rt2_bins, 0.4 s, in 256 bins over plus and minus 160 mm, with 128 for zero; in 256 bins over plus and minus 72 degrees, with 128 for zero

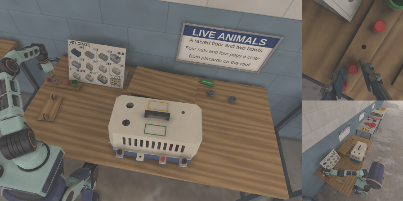R 637 249 55, 1 0 -100, -70 -71 -1, 35. Base. Camera -222 -567 1192, 58 6 -81, 17 -98 5

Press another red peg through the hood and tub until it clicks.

0 128 128 128 128 128 128 236 128 128 128
